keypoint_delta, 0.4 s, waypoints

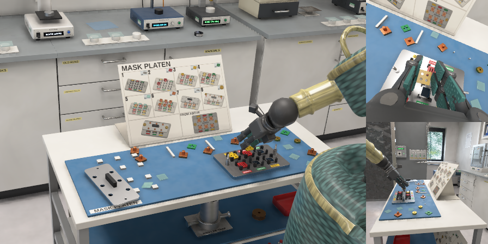R 271 863 1554, -33 76 56, 87 1 50, 29. Camera 963, 3 46 89, 100 -6 0

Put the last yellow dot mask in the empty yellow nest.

R566512503516500513503500499
